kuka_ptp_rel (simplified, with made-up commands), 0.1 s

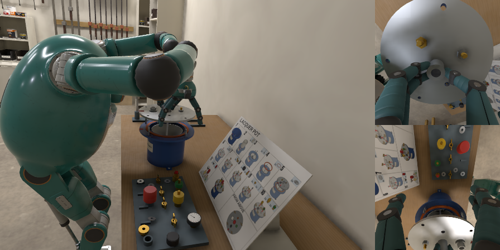R joints 95 80 -57 128 -77 95 70, 385 -218 265, 1 0 -100, -100 -3 -1, 126, tips 0 -73 146, 12 72 147, -12 72 147. L joints 118 39 -77 110 -77 86 64, 374 -19 257, 0 0 -100, 84 -54 0, 22, tips 0 19 144, 12 -21 146, -12 -19 146. Torso joints 435. Base. Camera 198 -978 561, 25 90 -37, 97 -23 9

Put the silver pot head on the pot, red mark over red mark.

R: PTP_REL {A1 0.04, A2 -0.06, A3 -0.01, A4 0.00, A5 0.00, A6 0.03, A7 0.07}
L: PTP_REL {A1 -0.58, A2 0.03, A3 -0.44, A4 0.03, A5 -0.81, A6 -0.54, A7 0.43}
L: GRIP(7.5)
L: SET_index({index_x 0.0, index_y 1.8, index_z -0.9})
